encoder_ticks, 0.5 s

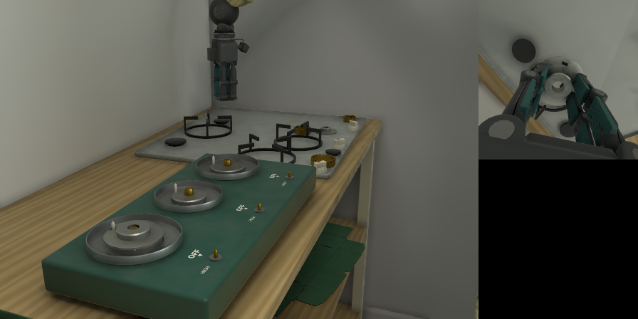R joints 127 39 2 80 -34 -47 -35, 785 -609 123, 1 0 -100, -47 88 0, 38. Torso joints 715. Camera 545 884 417, 13 -94 -32, -99 -13 -1
3497,2487,2072,2953,1665,1517,1655,38,715

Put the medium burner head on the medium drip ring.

3531,2463,2105,3060,1593,1546,1538,28,716
